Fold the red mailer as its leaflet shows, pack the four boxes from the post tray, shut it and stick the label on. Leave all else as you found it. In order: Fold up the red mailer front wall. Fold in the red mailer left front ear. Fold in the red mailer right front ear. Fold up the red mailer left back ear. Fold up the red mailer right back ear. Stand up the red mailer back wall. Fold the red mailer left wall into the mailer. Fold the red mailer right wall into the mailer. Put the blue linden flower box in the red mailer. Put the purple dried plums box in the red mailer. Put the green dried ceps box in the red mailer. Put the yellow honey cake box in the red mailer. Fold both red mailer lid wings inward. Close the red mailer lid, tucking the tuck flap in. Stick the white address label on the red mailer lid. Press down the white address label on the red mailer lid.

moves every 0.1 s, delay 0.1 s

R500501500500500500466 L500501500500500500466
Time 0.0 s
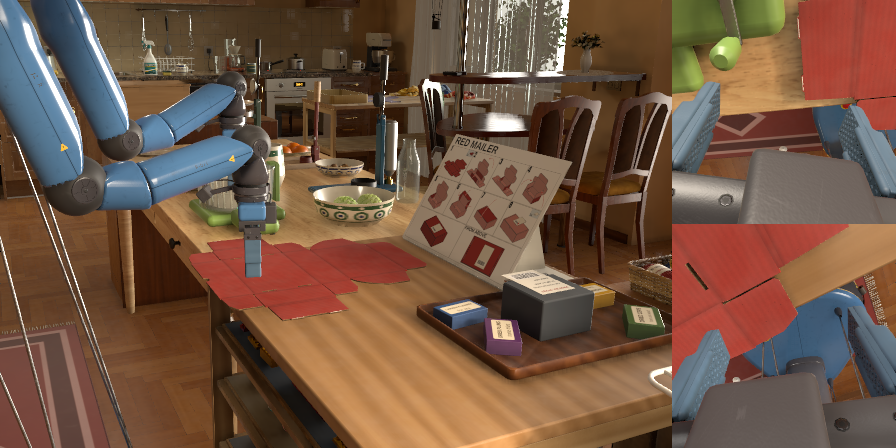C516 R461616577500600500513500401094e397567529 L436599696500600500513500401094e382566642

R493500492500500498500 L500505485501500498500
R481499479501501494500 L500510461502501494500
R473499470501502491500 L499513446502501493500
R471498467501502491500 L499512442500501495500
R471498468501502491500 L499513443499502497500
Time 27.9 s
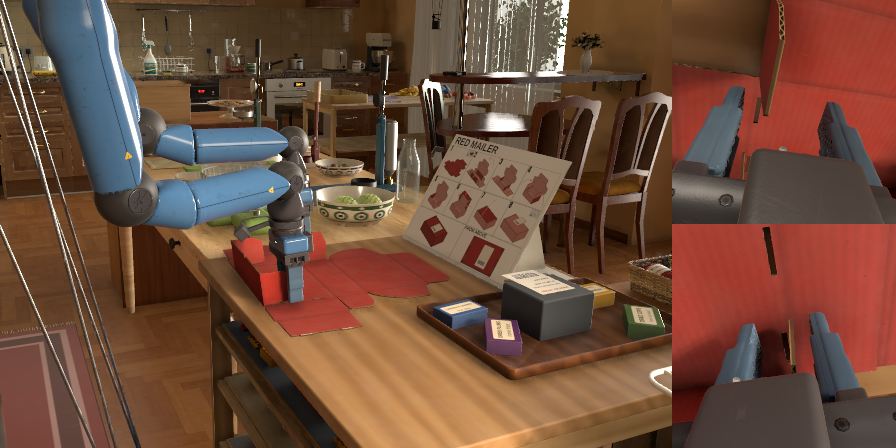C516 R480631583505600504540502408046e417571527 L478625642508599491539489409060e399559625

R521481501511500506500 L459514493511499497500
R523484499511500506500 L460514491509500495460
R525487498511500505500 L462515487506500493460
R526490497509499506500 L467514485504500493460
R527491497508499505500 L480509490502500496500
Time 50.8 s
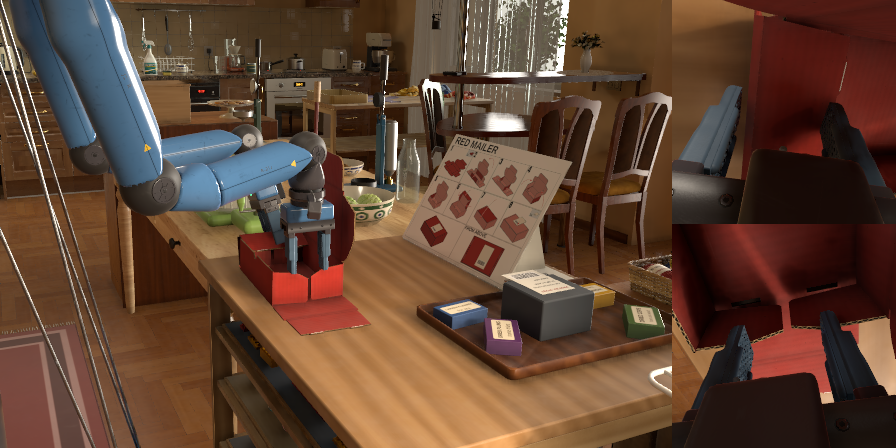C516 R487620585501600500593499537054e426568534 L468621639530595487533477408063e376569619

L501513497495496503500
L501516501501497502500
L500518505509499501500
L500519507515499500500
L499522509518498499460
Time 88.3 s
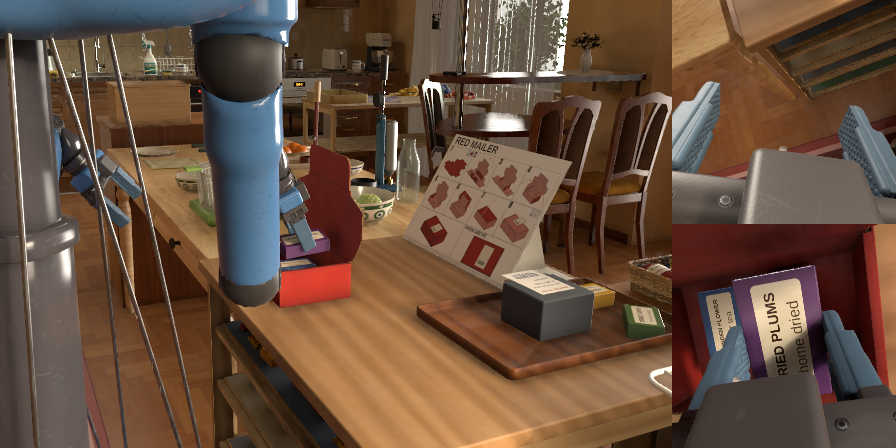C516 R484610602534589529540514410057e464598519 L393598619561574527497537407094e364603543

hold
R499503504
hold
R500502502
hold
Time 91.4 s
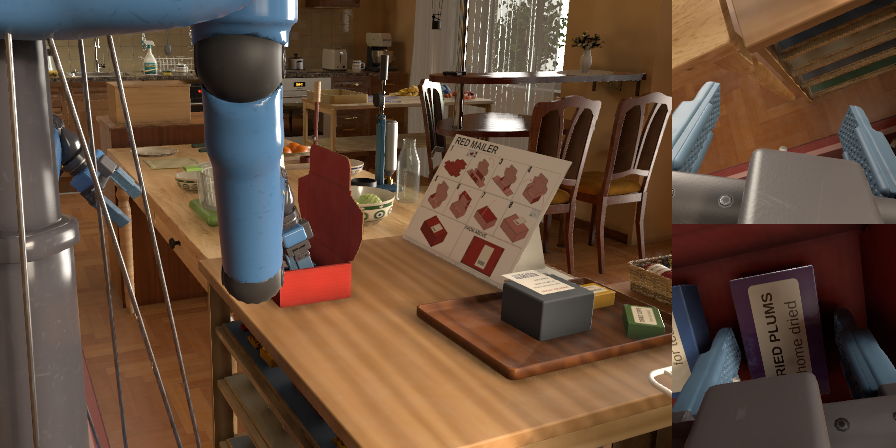C516 R485630602532594513539500408074e465598521 L393598619561574527497537407094e364603543

R509454480508498498500
R517471460511497498500
R523483447510495497500
R526490443506493497507
R527493444500493498500
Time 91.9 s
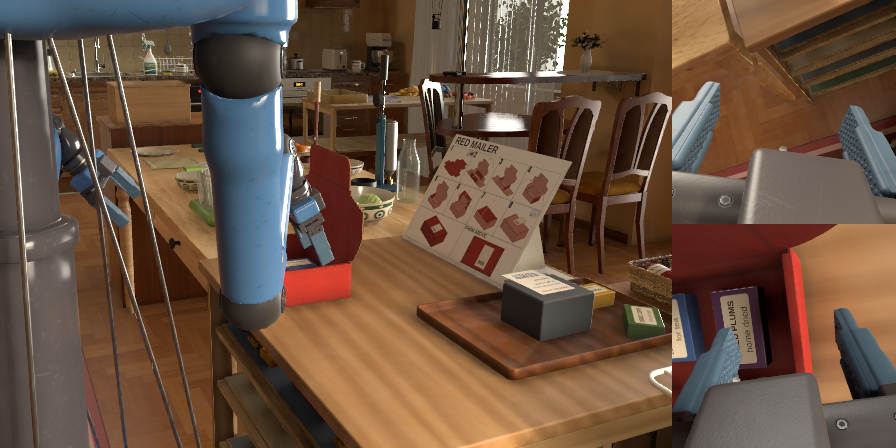C516 R493611583533589530545513412074e467602507 L393598619561574527497537407094e364603543

R528495447496493498500
R533495451497492498500
R539494454498491498500
R547492463499490498500
R554490473500490497500
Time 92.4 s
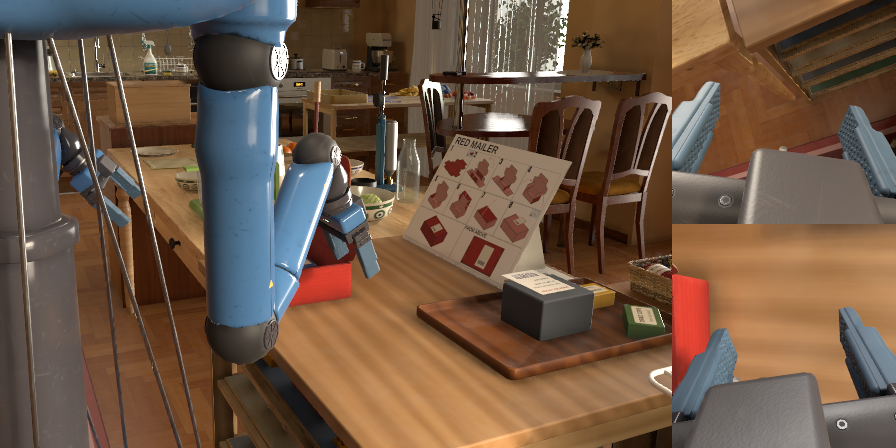C516 R513606555530589534559510420081e465605484 L393598619561574527497537407094e364603543

R558491481500490495500
R560492486501491494500
R562492489500492495500
R563492491499492497500
R563492493499492497500
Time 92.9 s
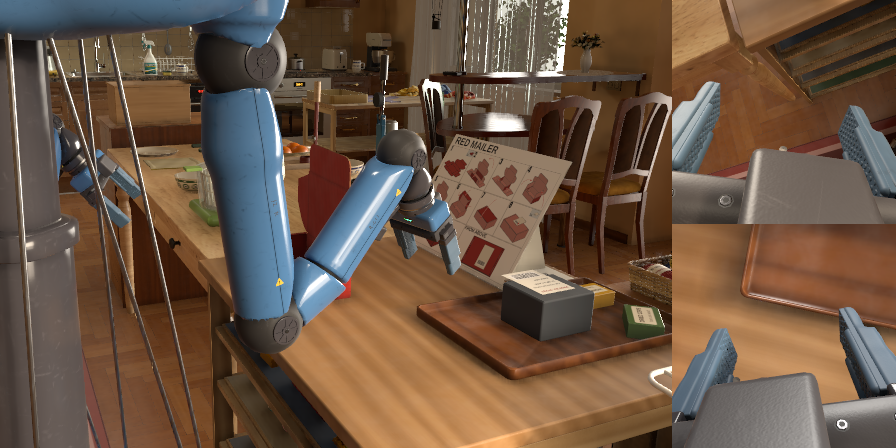C516 R545601545529587540574507433081e474604492 L393598619561574527497537407094e364603543

R563493495499491497500
R563493497499491497500
R563493497499492498500
R563494498498492499500
R564494499498492500500
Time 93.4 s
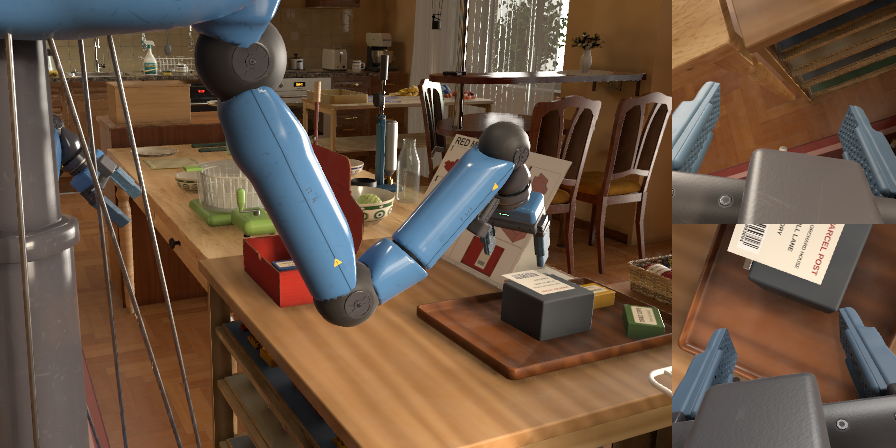C516 R580597542524586544584504446081e501596499 L393598619561574527497537407094e364603543

R564494500499491500500
R563495500499491499500
R561496501500492498500
R557496502500493497500
R547496502500494497500
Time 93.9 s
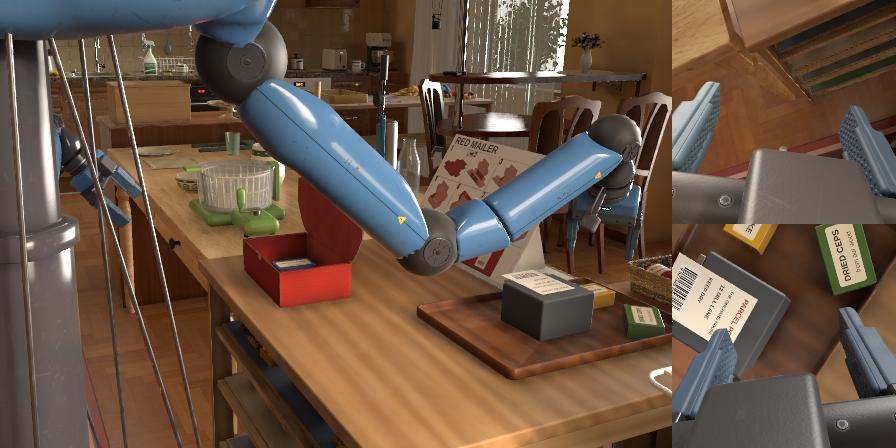C516 R615594542517587547592503461081e529577502 L393598619561574527497537407094e364603543

R537497503500495498500
R531499503499496498500
R528499503499497499500
R517499502500498499500
R504499501
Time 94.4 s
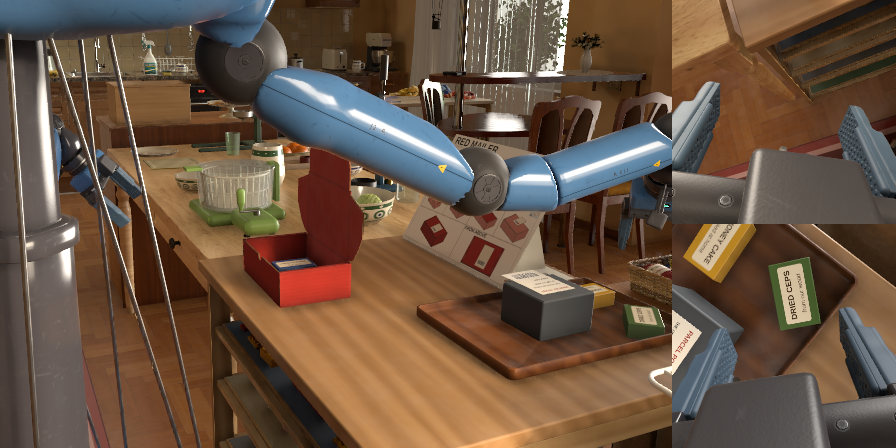C516 R635592543514587548595501470081e545555503 L393598619561574527497537407094e364603543

hold
hold
hold
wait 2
R497500501
hold
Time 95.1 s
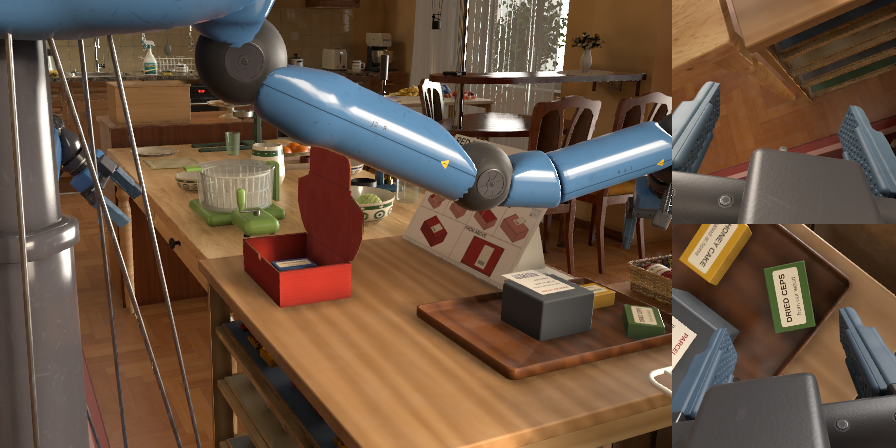C516 R636592543515586548595500470081e546553503 L393598619561574527497537407094e364603543

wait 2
R497504501 L499505502
R498510501e508496492 L499512502e503510491
R497517501e508504492 L500519502e503519492
R497523502e507509492 L500525502e503522491
R498524502e507508492 L500526502e503522490
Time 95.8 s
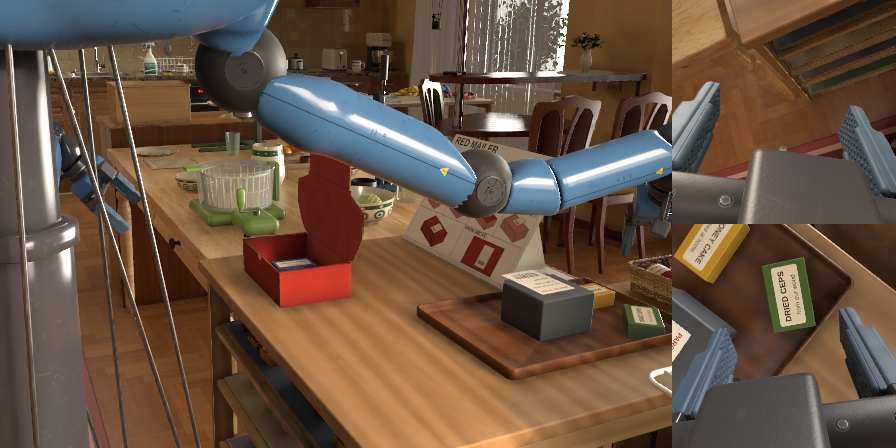C516 R636597543515587548595500470081e546557503 L393603619561574527497537407094e364607542

R497523501e507508492 L499525502e503522490
R497520501e507508492 L499522502e503521492
R497518501e507508493 L499520502e503521493
R497519501e507508493 L500521502e503521493
R497520501e507508493 L500522502e503521492
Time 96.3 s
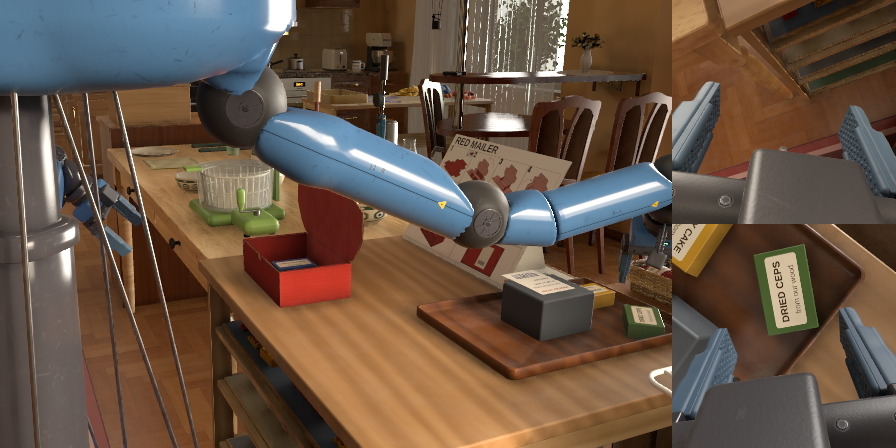C516 R636609543515586548595500470081e546568503 L393615619561574527497537407094e364618542

R497520501e507508493 L499522502e503521492
R497519501e507508493 L499521501e503521493
R497516501e507508493 L500517501e502521495
R497509501e507503493 L500511502e502516497
hold
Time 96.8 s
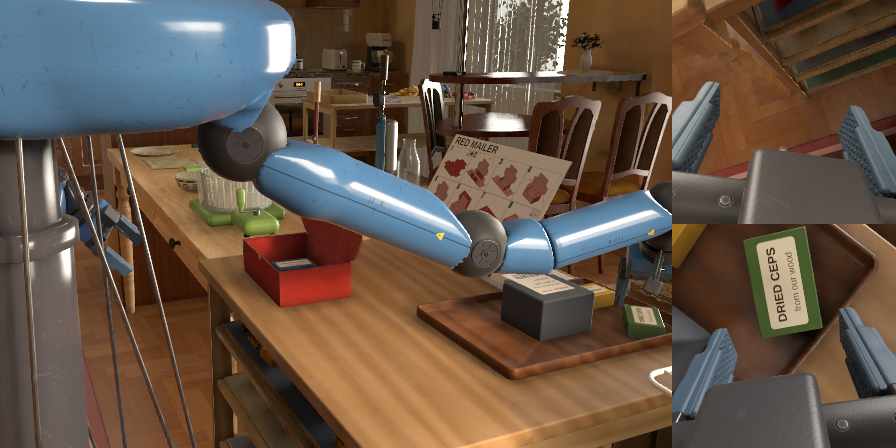C516 R636619543515587548595500470081e546579503 L393625619561574527497537407094e364629542

hold
hold
hold
hold
R501512510504499498500
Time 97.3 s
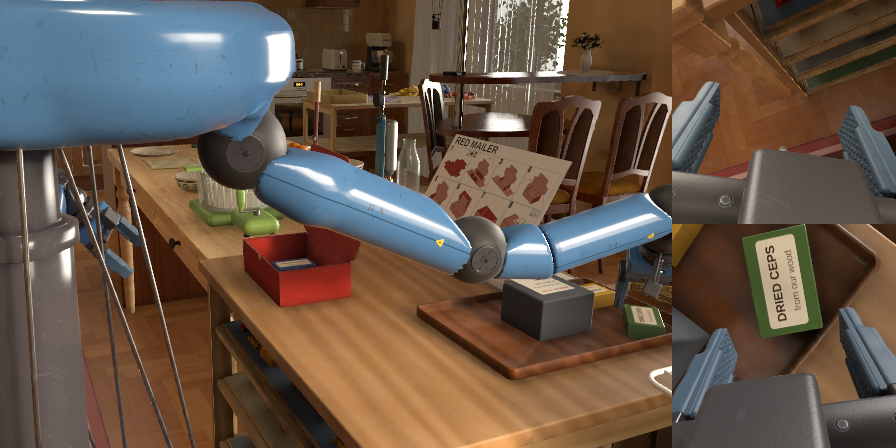C516 R636619543515586548595500470081e546580503 L393626619561574527497537407094e364631542

R503523517508498497460
R501525513506498499460
R498521505502499499460
R496512501500500499460
R495504500500501500460
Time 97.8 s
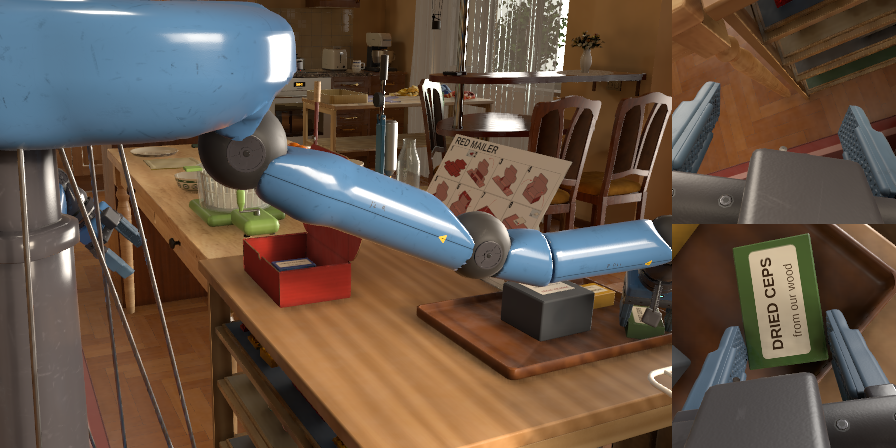C516 R638630547516582555596500472059e547578503 L393626619561574527497537407094e364631542

R495501500499500500490
R495501500499500500490
R495502501500500500490
hold
hold
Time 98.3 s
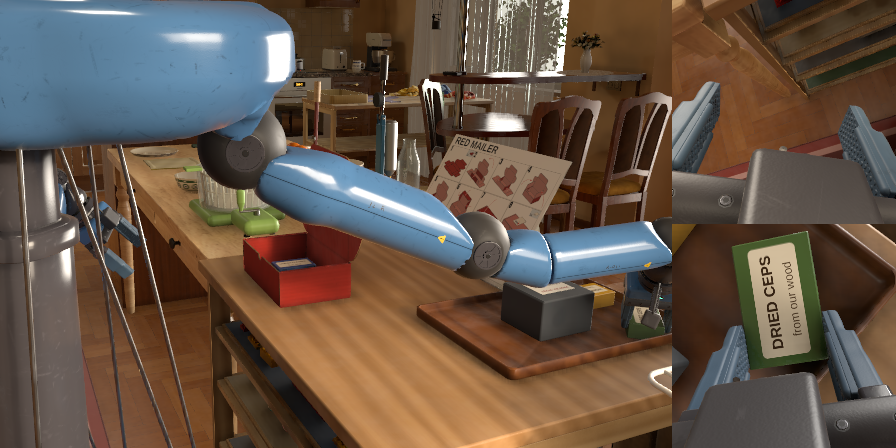C516 R638630547516582555596500472058e547578503 L393626619561574527497537407094e364631542

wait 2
R495500501 L500500502
R495494501e506482493 L500495502e503494493
R495486501e507473493 L499488502e503486492
R494478500e507467493 L499481501e503481493
R494473500e506467493 L499477501e503480496
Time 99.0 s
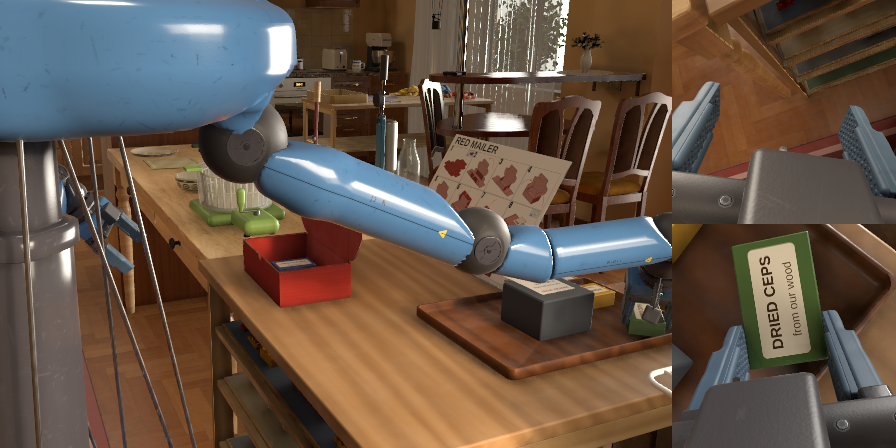C516 R638627547516582555596500472058e547575503 L393622620561574527497537407094e364627543

R495473501e507468493 L499477502e502480497
R495478501e507468493 L499480502e503481495
R495481501e507467493 L500483502e503481492
R495479501e507466493 L500482502e503481493
R495479501e507466493 L499482502e503481493
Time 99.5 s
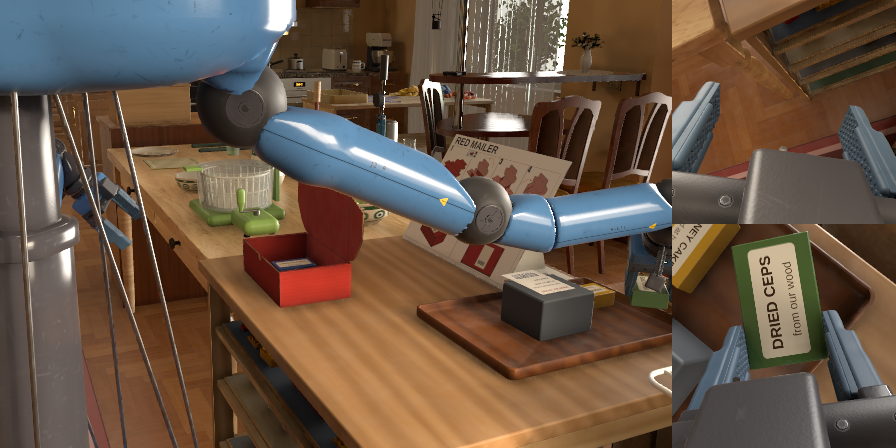C516 R638614547516582555596500472058e547564503 L393609619561574527497537407094e364616544

R495480501e508466493 L499482502e503481492
R495481501e508466493 L499484502e503481491
R495485501e508465493 L500488502e504482488
R495493500e508472492 L500495502e504489488
Re508482492 Le503498490
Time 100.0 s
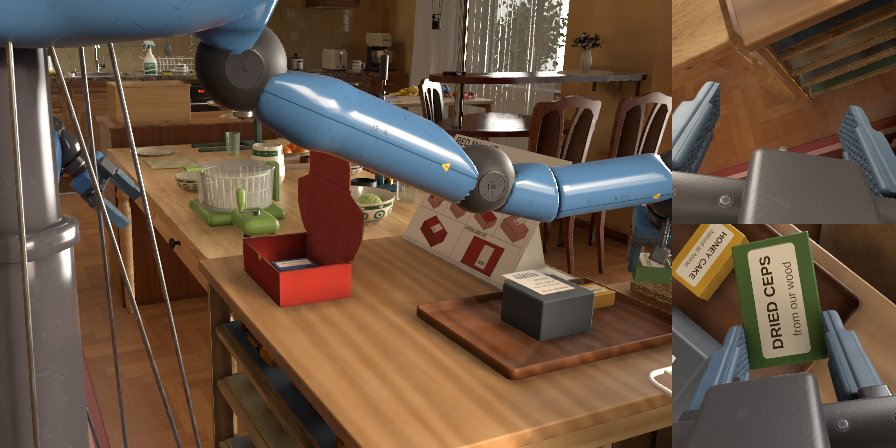C516 R638603547516582555596500472058e547552503 L393599619561574527497537407094e364604543

hold
hold
hold
R489500499500500499500
R482502496501500498500
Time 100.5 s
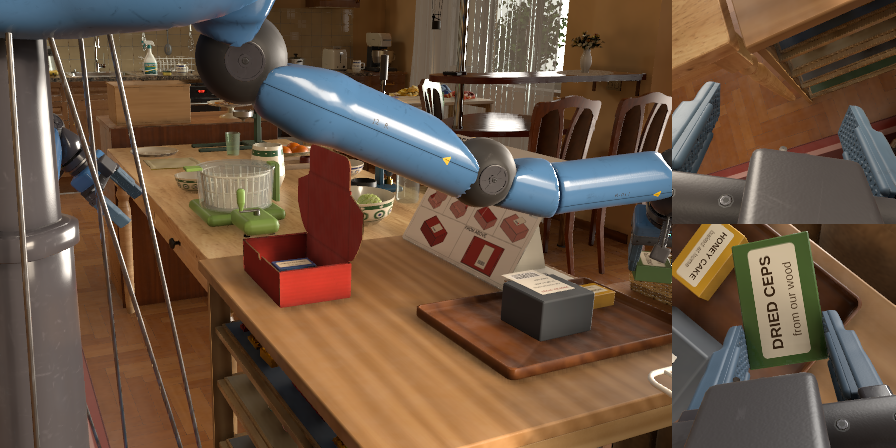C516 R638603547516582555596500472058e547551503 L393598619561574527497537407094e364603543

R480504494501500497500
R481503494501500497500
R481504495501500498500
R482504495501500498500
R477503495500502498500
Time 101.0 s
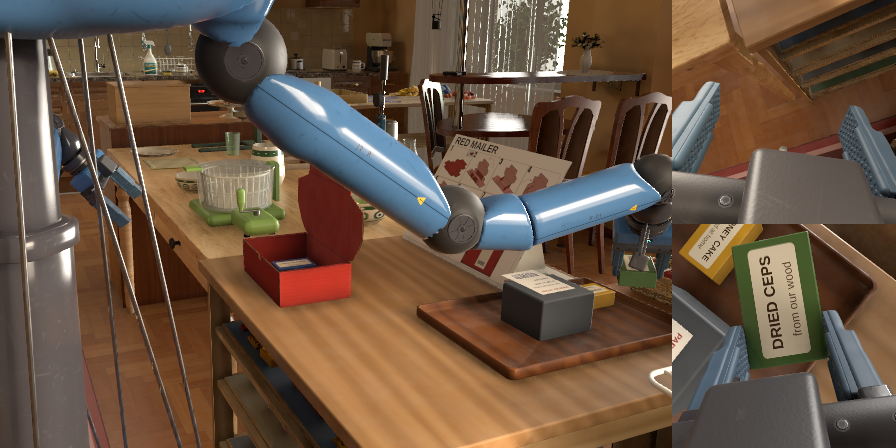C516 R629604544521580556596496471058e536569500 L393598619561574527497537407094e364603543

R464502497500505499500
R452502499500506500500
R444502500500507501500
R438502501500509502500
R435502502500510502500
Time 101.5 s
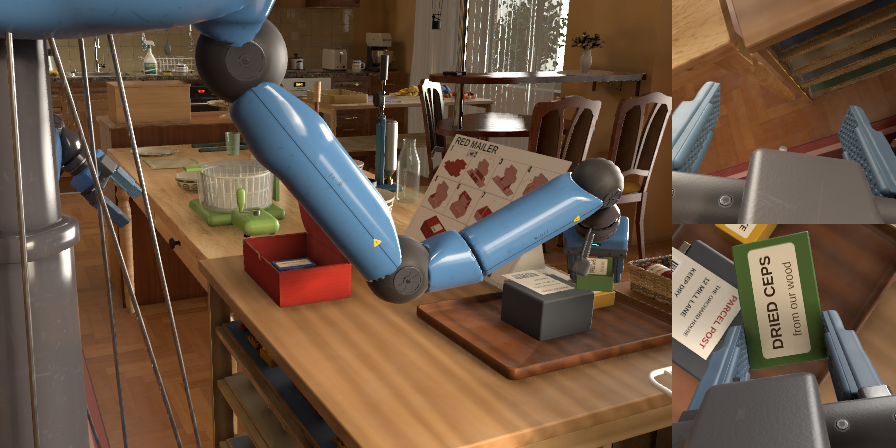C516 R608605541528579554592494462058e516588497 L393598619561574527497537407094e364603543

R435502504500509501500
R435503505500509501500
R435503505500510502500
R440503511500510502500
R447504519500509501500
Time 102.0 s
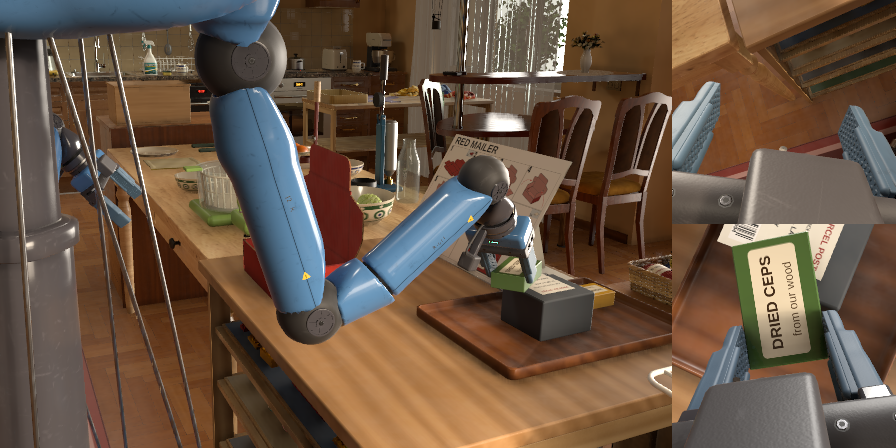C516 R572605542536580548583496444058e485602494 L393598619561574527497537407094e364603543

R449505524500509501500
R447505525500510502500
R443505525500510502500
R439506525500510501500
R436506521500509501500
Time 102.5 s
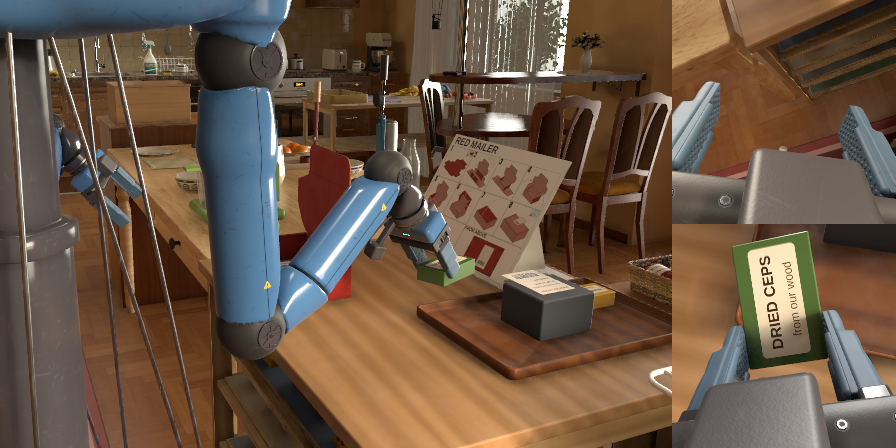C516 R542607553544580540570497429058e466604487 L393598620561574527497537407094e364603543

R436505516500509502500
R437506513500509502500
R438506514500509502500
R442505521500509502500
R451505537500508502500
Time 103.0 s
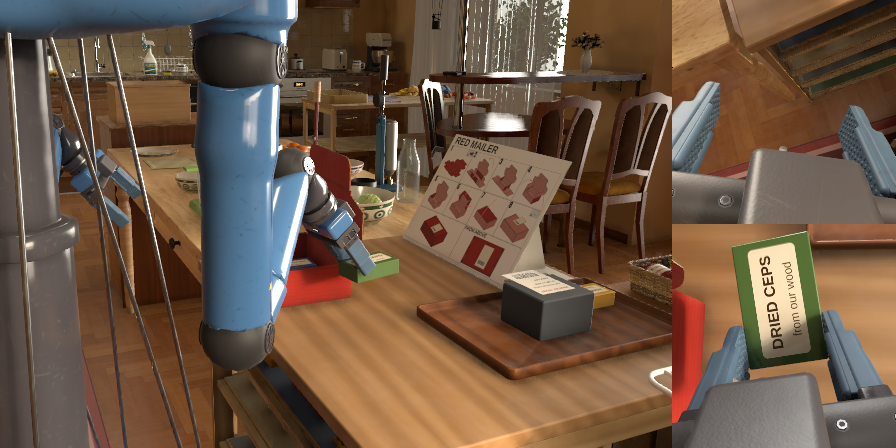C516 R507609561550580532556499417058e465604479 L393598619561574527497537407094e364603543

R459506550499507502500
R465505556499507502500
R469504559499506501500
R472504561500506501500
R478503552500505501500
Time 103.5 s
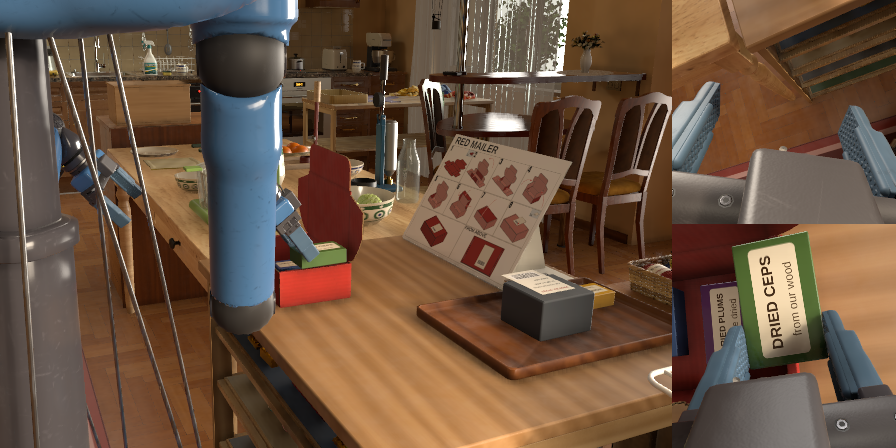C516 R485610587553581524543499410058e462602507 L393598620561574527497537407094e364603543

R489502529500502501500
hold
hold
hold
hold
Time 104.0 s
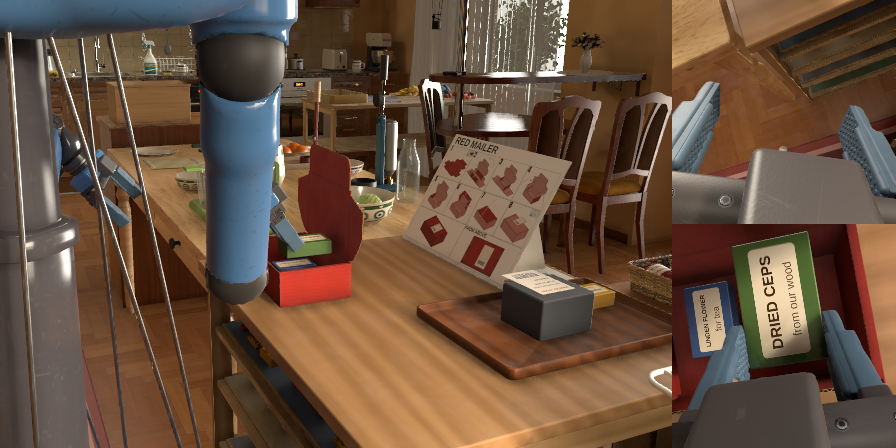C516 R479610600553582522539500408058e459598520 L393598619561574527497537407094e364603543

hold
R499503504
hold
hold
R501516503
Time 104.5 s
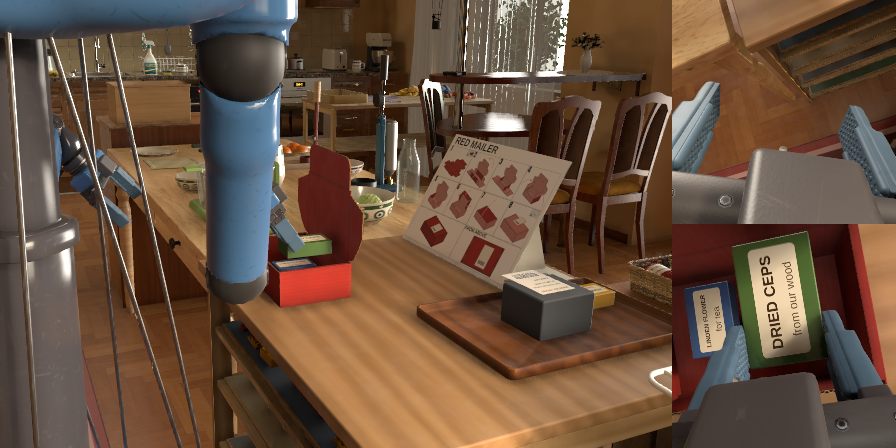C516 R479610600553582522539500408058e459597520 L393598620561574527497537407094e364603543

R502529504
R501529503
R500523502
R500519502
R500515502500500500519
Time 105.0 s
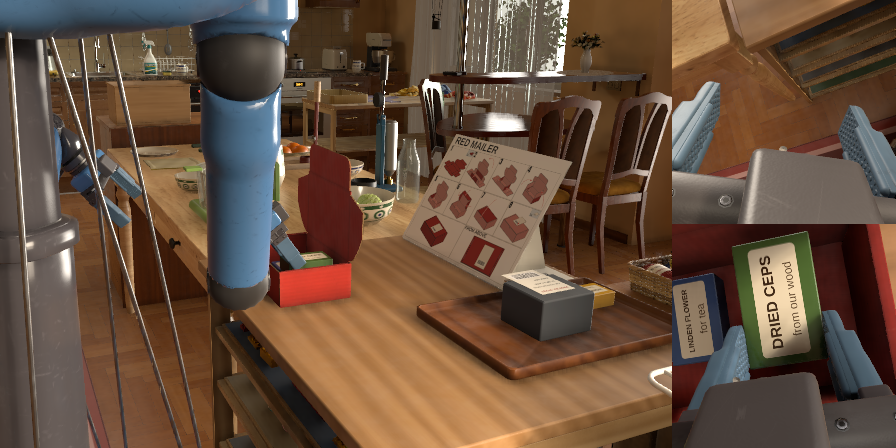C516 R480621601553582522539500408058e460599517 L393598619561574527497537407094e364603543

R499509502
hold
hold
hold
hold
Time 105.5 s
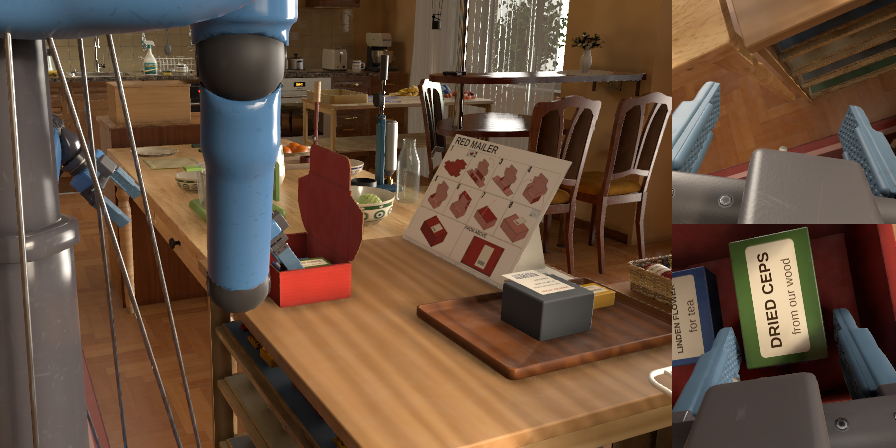C516 R480625601554581522539500408077e460599516 L393598619561574527497537407094e364603543

hold
hold
hold
hold
R499482502
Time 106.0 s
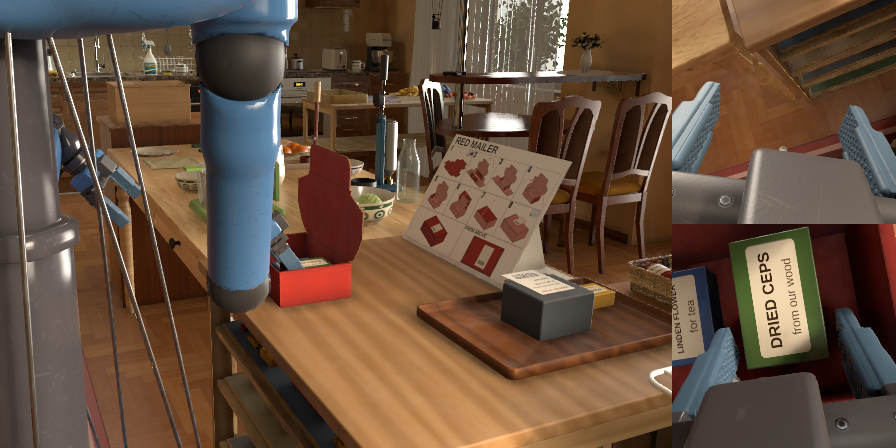C516 R480625601553581522539500408077e460599516 L393598619561574527497537407094e364603543

R501463498
R509466480503500500500
R519479459506500500500
R526488448504500501500
R528494447500500502503
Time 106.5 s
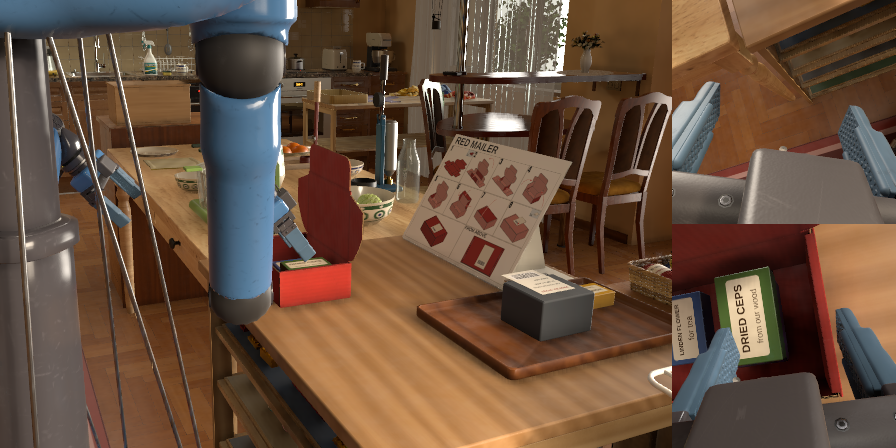C516 R485610588553581527539505408077e462601509 L393598620561574527497536407094e364603543

R531497448498500502500
R534498451498500502500
R540498458497500502500
R547497468497500502500
R553495486497500503500
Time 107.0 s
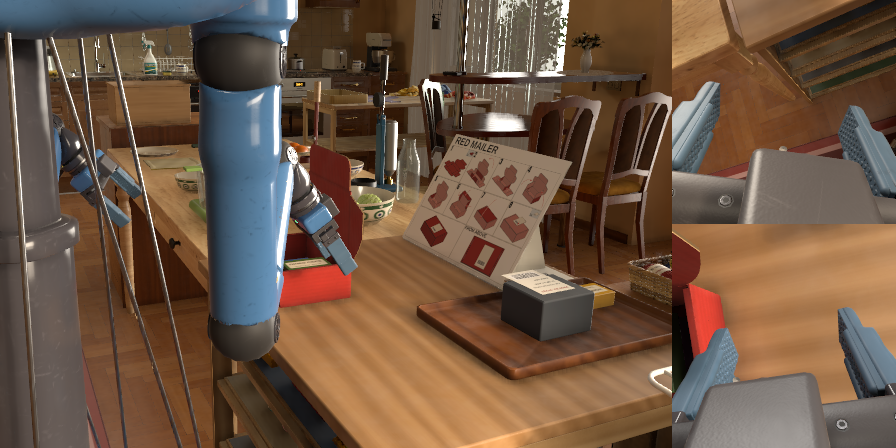C516 R505607561548584526540505409080e466604486 L393598619561574527497537407094e364603543

R557493501497500503500
R560493508496500503500
R561494510496500503500
R561494510497499503500
R561494509498499503500
